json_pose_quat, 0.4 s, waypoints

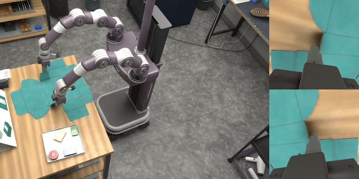R 600 -144 865, 16 14 -98, 0 -99 -14, 0. L 600 141 865, 16 -14 -98, 0 -99 14, 0. Base. Camera 769 1115 2400, -36 -47 -81, -88 45 13
{"right": {"position": [0.600, -0.144, 0.865], "rotation": [0.070, -0.994, 0.003, -0.081], "gripper": 0.000}, "left": {"position": [0.600, 0.141, 0.865], "rotation": [0.070, 0.994, 0.006, 0.082], "gripper": 0.000}, "base": [0.000, 0.000, 0.000]}

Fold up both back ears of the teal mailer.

{"right": {"position": [0.599, -0.082, 0.856], "rotation": [0.071, -0.995, 0.000, -0.072]}, "left": {"position": [0.601, 0.078, 0.856], "rotation": [0.072, 0.995, 0.005, 0.072]}}
